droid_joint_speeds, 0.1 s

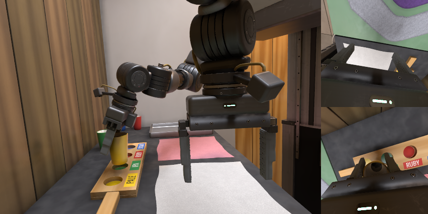R joints 30 0 -38 71 25 -83 38, 627 -139 100, 36 -19 -91, -47 -88 0, 56. L joints 73 24 -103 90 -70 -15 40, 493 182 124, 0 0 -100, 90 -44 0, 110. Torso joints 931. Base. Camera 691 404 266, -39 -91 -12, -92 40 -7

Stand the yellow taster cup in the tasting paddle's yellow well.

[0.18, -0.27, -0.07, -0.44, -0.06, 0.17, 0.05, 0.55, 0.00, -0.01, 0.00, 0.01, -0.01, -0.01, 0.02, 0.00, 0.000, 0.000, 0.000, 0.00]
